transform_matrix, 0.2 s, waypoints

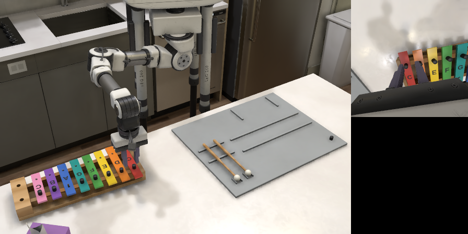R 739 -237 115, -1 -1 -100, 29 -96 1, 29. Base. Camera 1773 -234 1041, -80 12 -59, 15 99 0
matrix: 0.957 0.292 -0.007 0.739 0.291 -0.957 -0.013 -0.237 -0.011 0.010 -1.000 0.115; gripper: 0.029
base: 0.000 0.000 0.000

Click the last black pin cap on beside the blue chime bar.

matrix: 0.956 0.292 -0.006 0.731 0.292 -0.956 -0.014 -0.178 -0.010 0.011 -1.000 0.115
